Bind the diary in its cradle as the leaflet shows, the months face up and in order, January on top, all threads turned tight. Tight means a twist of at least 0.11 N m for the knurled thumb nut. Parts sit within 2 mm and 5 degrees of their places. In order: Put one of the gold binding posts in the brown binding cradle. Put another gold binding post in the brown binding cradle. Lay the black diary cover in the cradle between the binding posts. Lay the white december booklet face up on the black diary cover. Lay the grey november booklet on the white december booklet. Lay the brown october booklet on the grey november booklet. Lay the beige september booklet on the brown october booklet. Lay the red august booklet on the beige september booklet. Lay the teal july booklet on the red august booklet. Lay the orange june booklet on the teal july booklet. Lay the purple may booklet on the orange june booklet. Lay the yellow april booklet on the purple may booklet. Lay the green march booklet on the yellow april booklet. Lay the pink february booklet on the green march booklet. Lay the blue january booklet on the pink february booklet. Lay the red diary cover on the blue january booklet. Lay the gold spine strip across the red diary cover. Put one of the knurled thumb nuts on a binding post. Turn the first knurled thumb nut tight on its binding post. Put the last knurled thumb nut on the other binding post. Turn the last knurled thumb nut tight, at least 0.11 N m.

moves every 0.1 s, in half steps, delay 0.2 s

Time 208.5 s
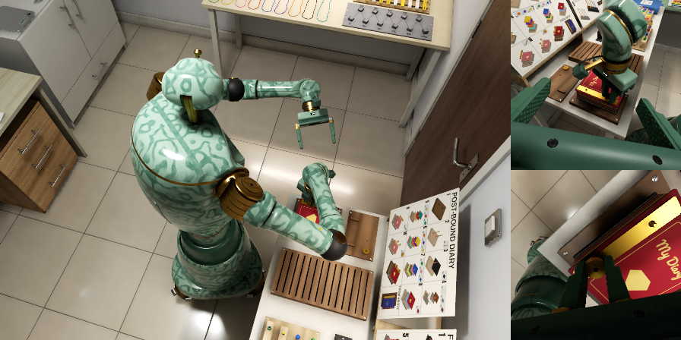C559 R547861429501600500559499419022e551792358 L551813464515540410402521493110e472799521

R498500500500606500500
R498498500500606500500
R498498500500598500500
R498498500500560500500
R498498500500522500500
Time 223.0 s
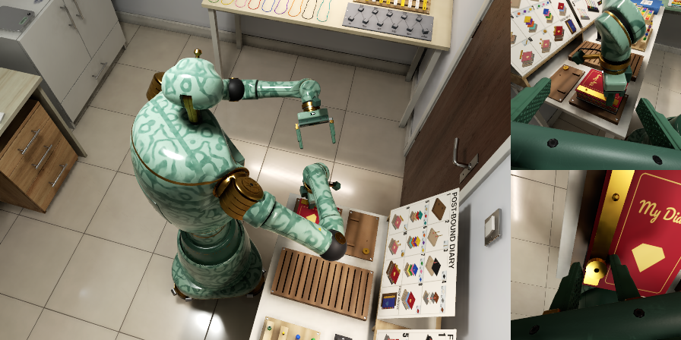C559 R547862429500600500538500407035e551792358 L552813464515540410402520493110e472799521

R500498500500394500500
R498500500500394500500
R498500500502396500500
R498498500502394500500
R498498500500394500500
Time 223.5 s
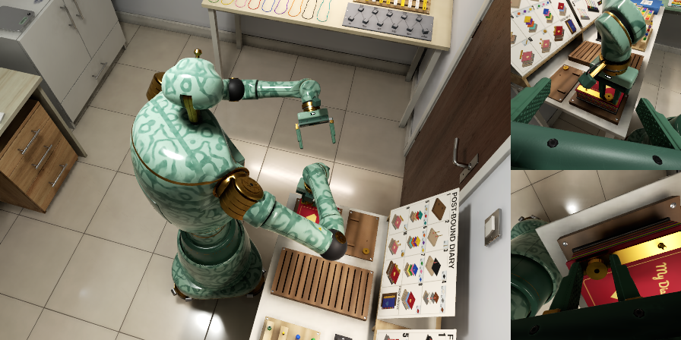C559 R547862430500600500598500480035e551792359 L552813464515540410402520493110e472799521

R498500500500396500500
R498500500500396500500
R499500498502396500500
R498498500502394500500
R500498500502396500500
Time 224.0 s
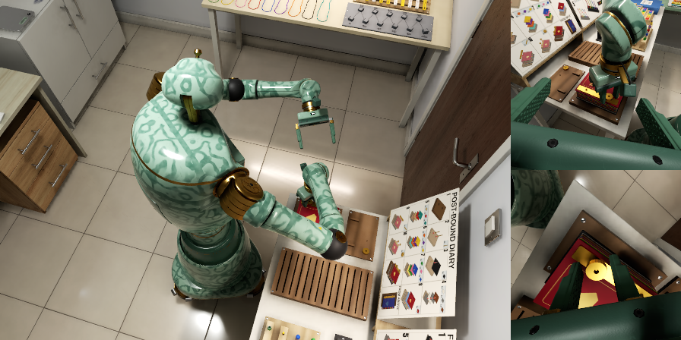C559 R547862429500600500570500572035e551792359 L552813464515540410402520493110e472799521

R500500500500396500500
R500500498500396498500
R499498498502394500500
R499498498502394500500
R500500500502396500500
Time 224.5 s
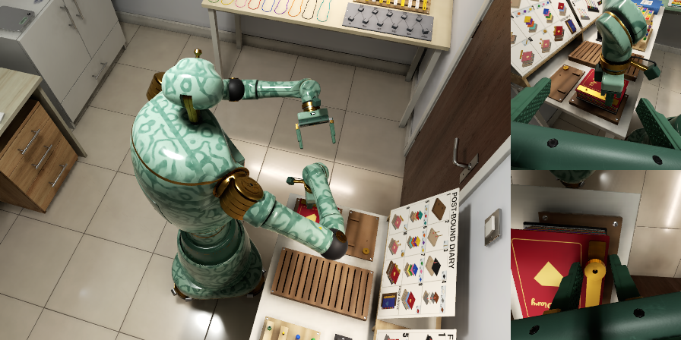C559 R547862429500600500488500599035e551791359 L552813464515540410402520493110e472799521

R500500500502394500500
R500498500500394500500
R500498498500396500500
R500500500502396500500
R500500500502394500500
